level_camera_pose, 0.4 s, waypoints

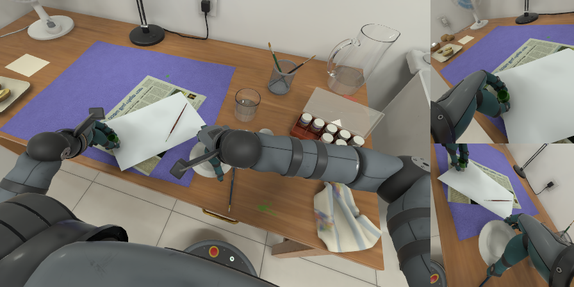R -12 462 244, 0 100 -1, -39 1 92, 96, tips 15 -18 120, 21 111 122, 4 110 123, -13 107 122, -28 103 103. L -310 496 318, 28 94 20, 59 0 -80, 23, tips 14 -27 125, 24 -64 126, 7 -66 126, -10 -41 61, -21 -40 55. Camera 1282, 0 85 53, 100 0 0
R497615311500600499461501592096t500500500i500500500m500500500r500500500l500500500 L423624330528594520559500420023t500500500i500500500m500500500r500500500l500500500

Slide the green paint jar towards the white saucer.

R498616310t497507502i499492503m500496500r501494501 L423624329528594521561499421009t501492499i499503499m500504499r500501500
